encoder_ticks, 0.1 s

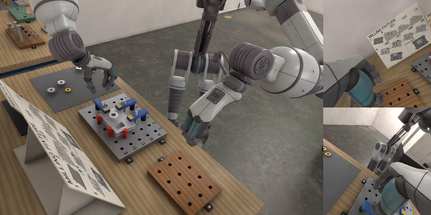R joints -35 108 11 112 130 -70 -124, 368 -442 133, 0 2 -100, -70 71 2, 34, tips 21 31 153, 33 85 154, 9 86 155. L joints 69 25 -61 103 53 -75 22, 665 -86 227, 0 0 -100, -71 71 0, 28, tips 22 -34 153, 34 -82 155, 9 -82 154. Torso joints 562. Camera 1188 -231 755, -76 4 -64, -4 99 12
1655,3276,2170,3324,3531,1255,641,34,21,31,153,33,85,154,9,86,155,2831,2337,1349,3224,2648,1200,2294,28,22,-34,153,34,-82,155,9,-82,154,562

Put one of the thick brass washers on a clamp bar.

1656,3276,2169,3324,3530,1253,641,34,21,30,153,33,85,154,9,86,154,2831,2337,1349,3227,2647,1198,2296,28,22,-34,153,34,-82,155,9,-82,154,562
